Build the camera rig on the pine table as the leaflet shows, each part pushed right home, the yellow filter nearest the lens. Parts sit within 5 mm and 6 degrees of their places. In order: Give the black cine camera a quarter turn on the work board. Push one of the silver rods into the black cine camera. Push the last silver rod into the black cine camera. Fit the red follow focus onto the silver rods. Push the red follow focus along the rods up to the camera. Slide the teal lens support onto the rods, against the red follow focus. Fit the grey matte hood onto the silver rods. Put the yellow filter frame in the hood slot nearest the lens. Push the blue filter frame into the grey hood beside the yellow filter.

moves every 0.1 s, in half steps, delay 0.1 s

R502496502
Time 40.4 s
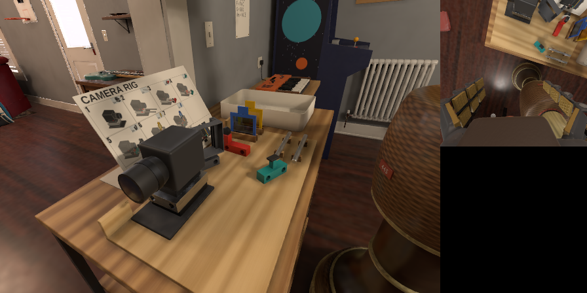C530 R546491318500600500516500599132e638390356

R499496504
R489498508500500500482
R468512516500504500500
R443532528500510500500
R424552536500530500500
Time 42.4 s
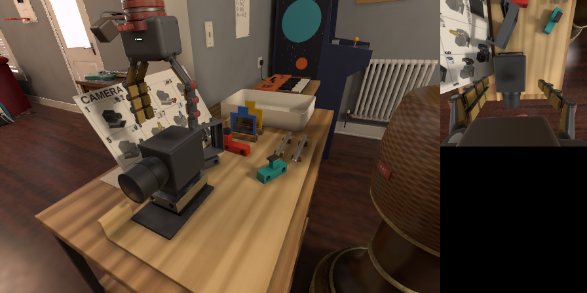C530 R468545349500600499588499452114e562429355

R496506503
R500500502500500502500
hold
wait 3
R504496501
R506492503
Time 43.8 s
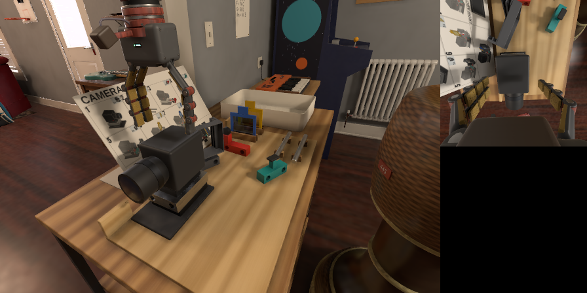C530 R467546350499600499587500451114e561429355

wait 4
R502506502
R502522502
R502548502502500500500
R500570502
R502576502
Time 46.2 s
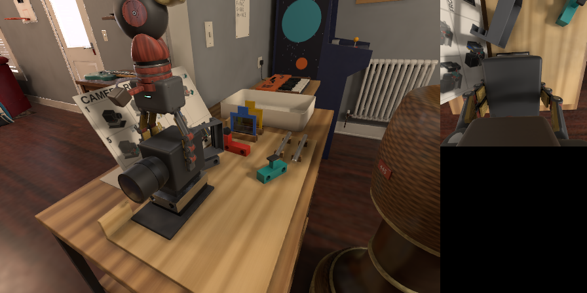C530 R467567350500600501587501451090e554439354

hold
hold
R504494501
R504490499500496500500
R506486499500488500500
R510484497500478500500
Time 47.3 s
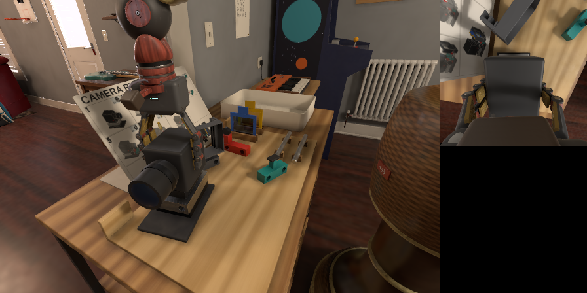C530 R469567347500600500598500480091e556437353

R510480499500442502500
R508480499498440502500
R508480497498438502500
R508480497498438502500
R508480497498438502500
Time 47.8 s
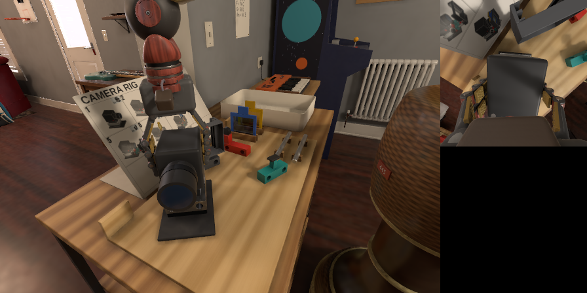C530 R473567346500600501595499531095e558435352

R508480499498442502500
R506480501498438500500
R506482503498438498500
R509482505498442498500
R509484507500440500500
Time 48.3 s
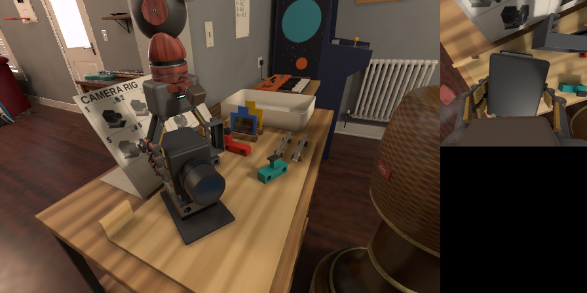C530 R474567346499600500573500569097e560434353

R509484507500440500500
R507484507500440498500
R505486507498444498500
R505490507498456500500
R503494506500468500500
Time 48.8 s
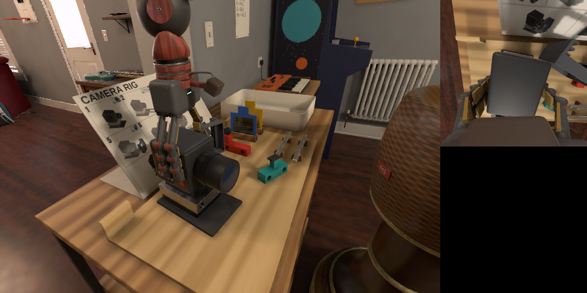C530 R476567348500600501535500594100e560433353

R503496504
R503500504498486500500
hold
hold
R502500502498490500514
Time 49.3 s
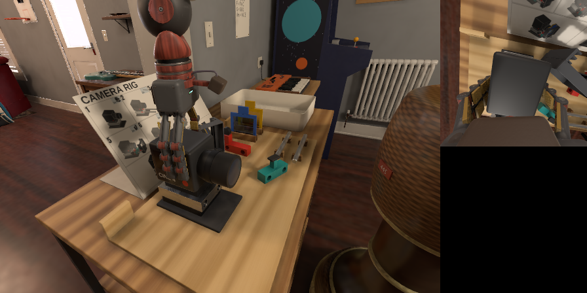C530 R476567348499600501525500597100e560433353

hold
hold
hold
R506502501500496498500
R506500501
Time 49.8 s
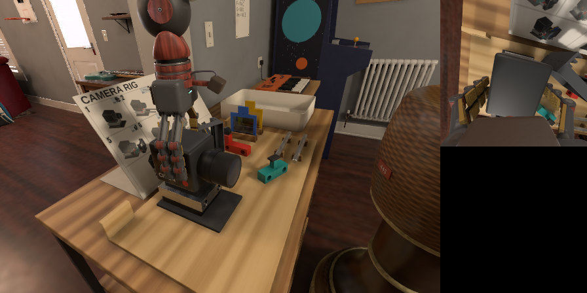C530 R476567348499600500522500598114e560433354

R506496501
R506486501
R504470501
R502438502
R503410504
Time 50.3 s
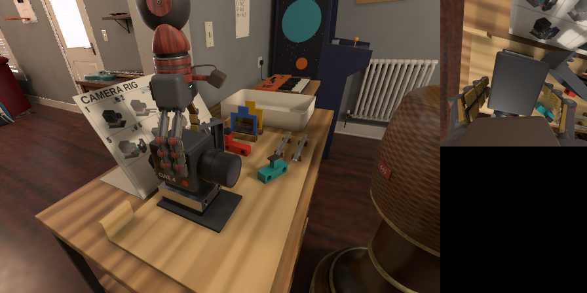C530 R476563348500600500521500598114e561432353

R509406511
R521422521500498500460
R542446541500488500460
R563468562500476498460
R581490580500464498500
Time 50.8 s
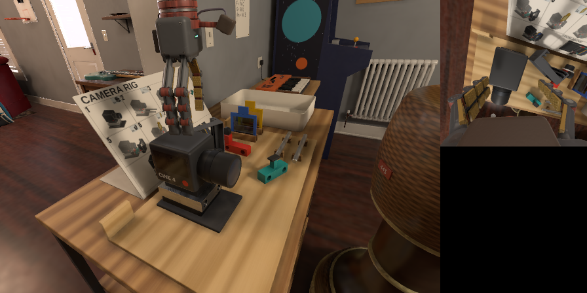C530 R484543357499600500512500599110e574418358

R592506589500454498460
R599522590500450498460
R596530588502450500460
R596536586502450500460
R598540584502450498460
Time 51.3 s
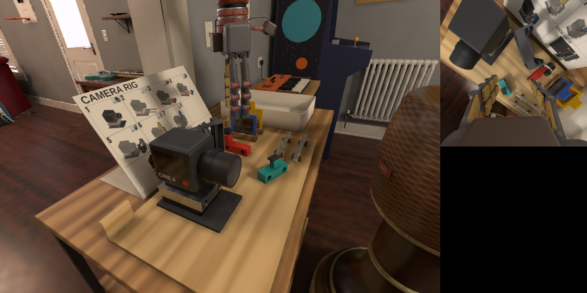C530 R506549378499600500472500596072e585412367

R598542586502450498463
R598540586502450500500
R598540584502450500500
R598540582502450500500
R593542579502452498500
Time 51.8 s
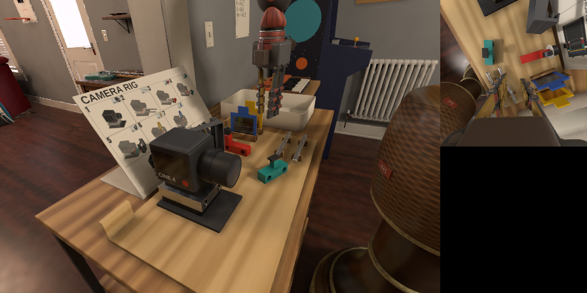C530 R534562404499600499428499569030e594410380

R586540573502458498500
R573536563502468500500
R563534550502480500500
R552532540
R541530533
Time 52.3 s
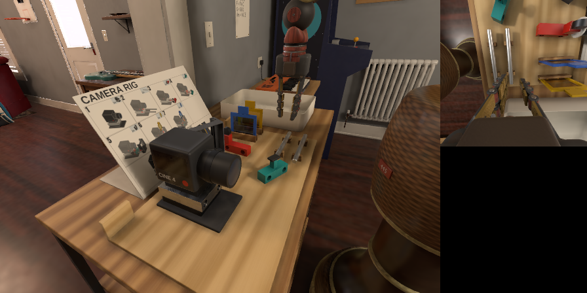C530 R551571419499600499413499549030e597412390

R523522521
R511512509
R504504501
hold
hold
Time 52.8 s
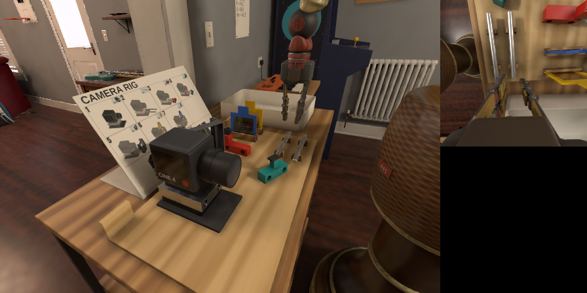C530 R556576424499600500413499549030e597415395

R502498498
hold
R501498496
R499498496
hold
hold
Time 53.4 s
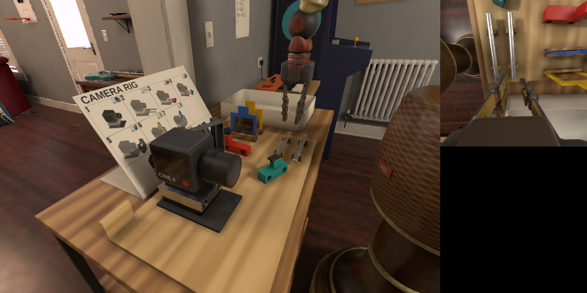C530 R556576423499600500413499549030e597415394

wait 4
R502504498500498500500
R504516497
R504536499500498500500
R502550500500498500500
R502554498
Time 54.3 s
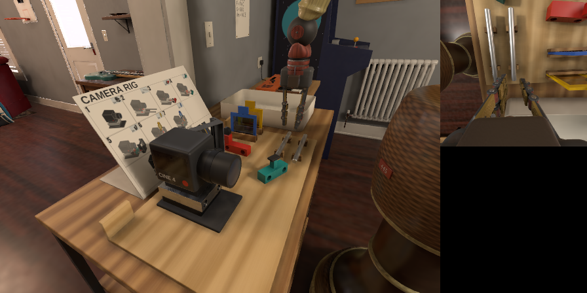C530 R556582423500600500412500548030e594418396

R502546498
R504528497
R504512497
hold
hold
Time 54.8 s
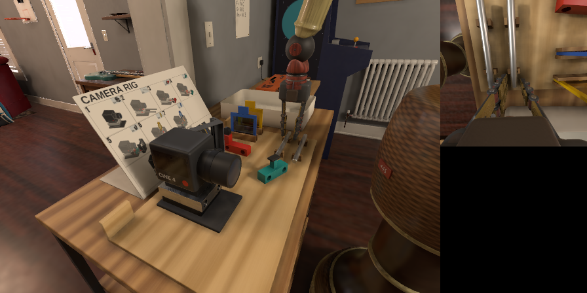C530 R556592423500600500412500547030e588426401

R500496500500500500476
hold
R502498498
hold
hold
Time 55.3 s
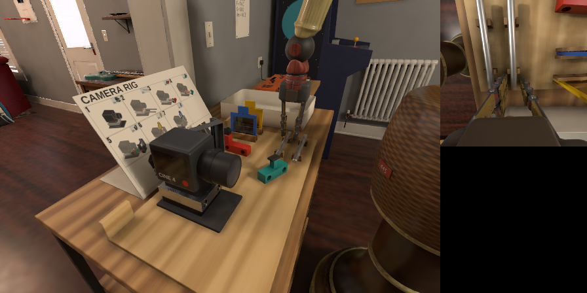C530 R556592423500600500412500547028e588426401

hold
hold
hold
hold
hold
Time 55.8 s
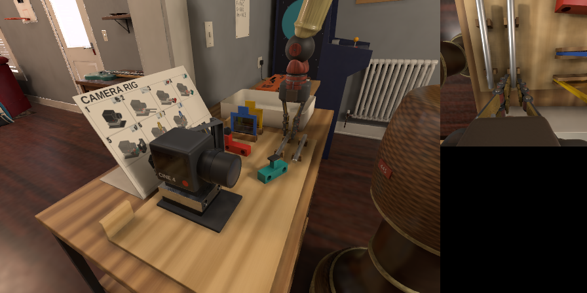C530 R556592423500600500412500548013e588426401

hold
hold
R502486498
R501474494
R500454482500508500500
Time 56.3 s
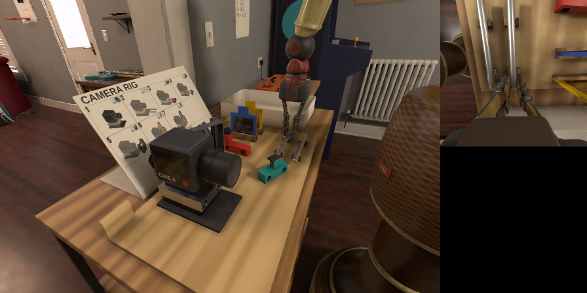C530 R556590423500600500412500547013e588425400

R496442466500520500500
R488436437500540500500
R484442407500556500500
R479454388498566500500
R476466380498570500500
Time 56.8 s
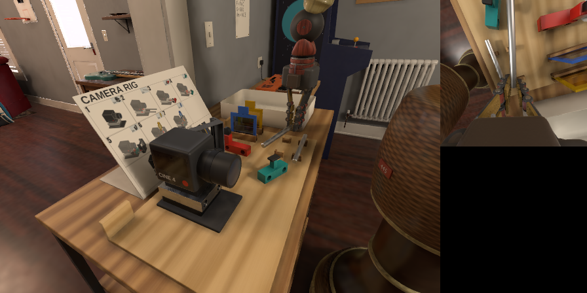C530 R553576407499600501433499574013e595415387

R470478377498570500500
R467486375496570501500
R467494375496570501500
R470500377496570501500
R472502379496570503500
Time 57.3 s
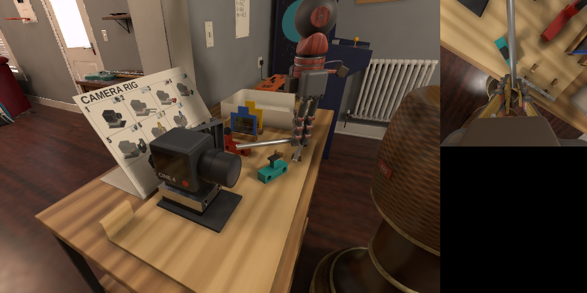C530 R546572374500600501492499600013e594411368

R473500385496566503500
R479500400496556503500
R483500416496546501500
R484500425496532501500
R483500430498518500500
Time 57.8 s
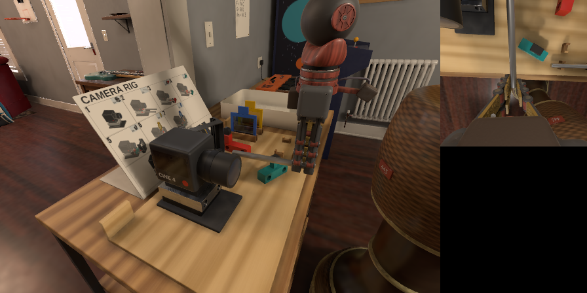C530 R540573346500600501543499590013e590412353

R482502426498508500500
R480504424
R482508438
R482510458498500502500
R487508479
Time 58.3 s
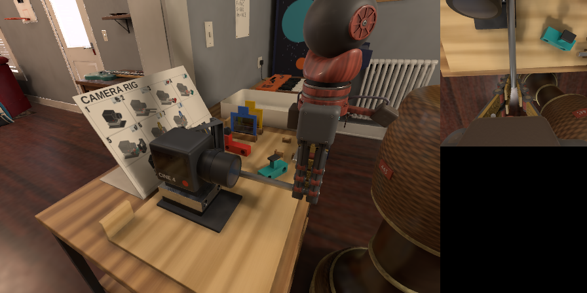C530 R535575327500600500548499588013e587416342

R493504495
hold
R500498502
hold
hold
hold
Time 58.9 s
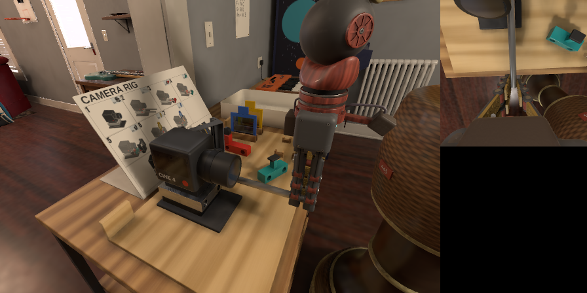C530 R533576325500600500548500588013e585417341

hold
R503494504
hold
R503496504
hold
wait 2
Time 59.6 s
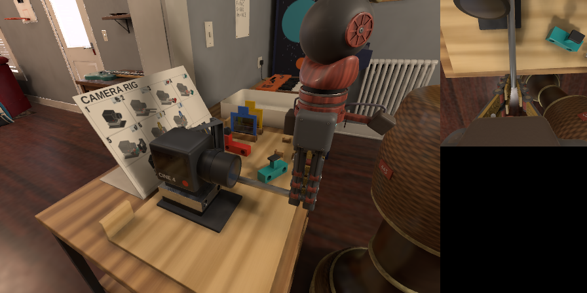C530 R533576326500600500548500588013e585417341

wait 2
R500504502
R498516502
R494534503
R492544503500500502500
R491536507
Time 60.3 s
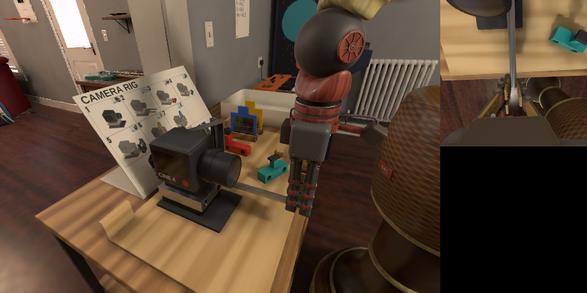C530 R532582326500600500548500588013e581420340

R489518508
R487504510
R487498512
R487496510
R491496507
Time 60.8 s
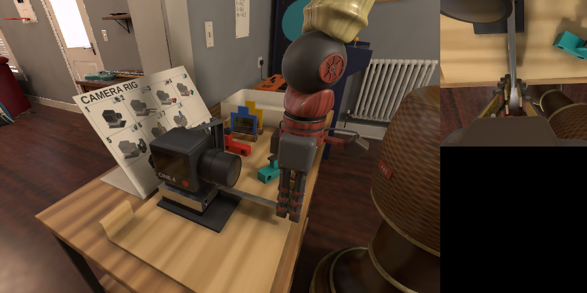C530 R528586328499600500548501588013e576425341

hold
hold
hold
R489496508
R481496513
R470494518
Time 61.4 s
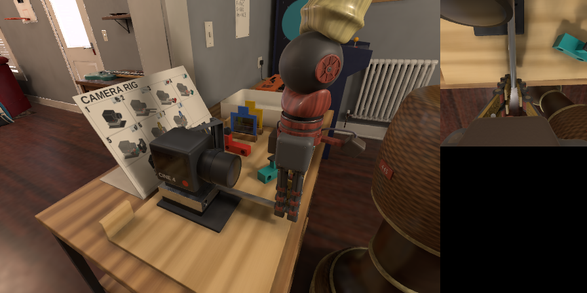C530 R527587328499600500548500588013e576426341

R460494521
R457496524
R461496523
R466494521
R474494516
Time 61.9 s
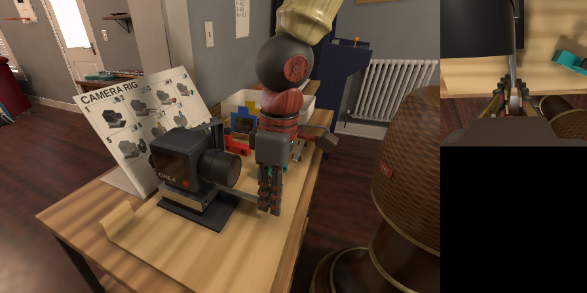C530 R519587333500600500548500588013e572428344

R478494513
R483494510
R491496505
R492498503501500506500
R496498503
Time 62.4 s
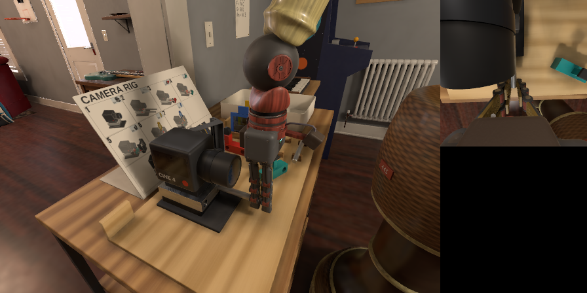C530 R516587335500600500548500588013e570429345

R498498500503500504514
R500498500
hold
hold
hold
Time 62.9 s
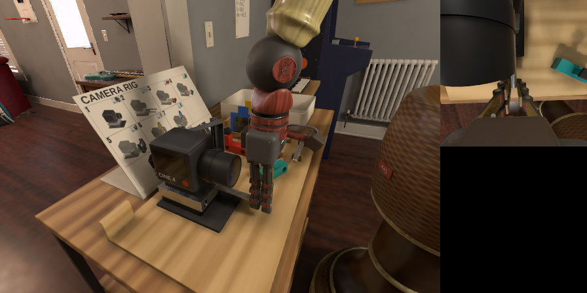C530 R516587335499600501548500588014e571429345

hold
hold
hold
hold
hold
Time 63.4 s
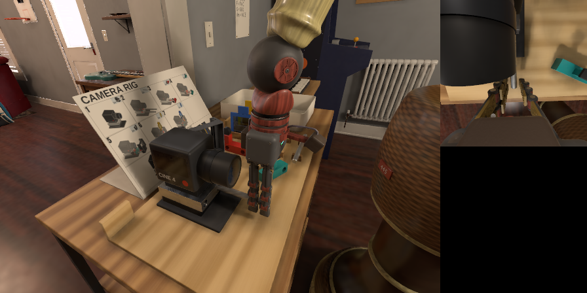C530 R516587335498600501548500588027e571429345

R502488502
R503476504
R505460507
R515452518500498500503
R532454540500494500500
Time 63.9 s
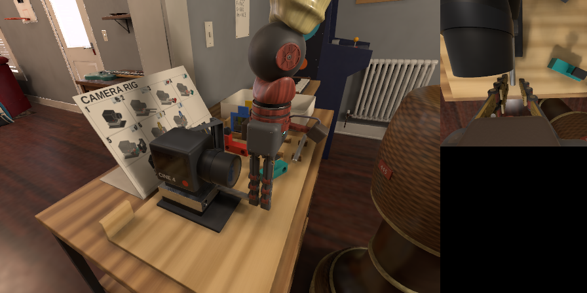C530 R516582336498600501548500588027e573426345

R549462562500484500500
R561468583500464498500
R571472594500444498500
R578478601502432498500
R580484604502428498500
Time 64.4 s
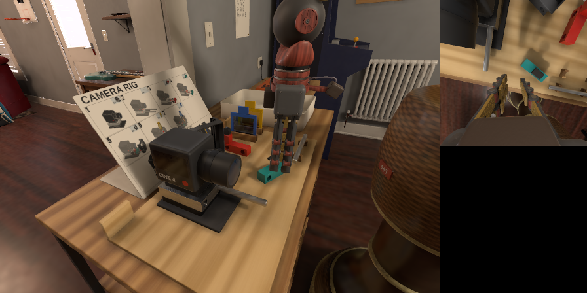C530 R531573356497600500517501598030e585415356

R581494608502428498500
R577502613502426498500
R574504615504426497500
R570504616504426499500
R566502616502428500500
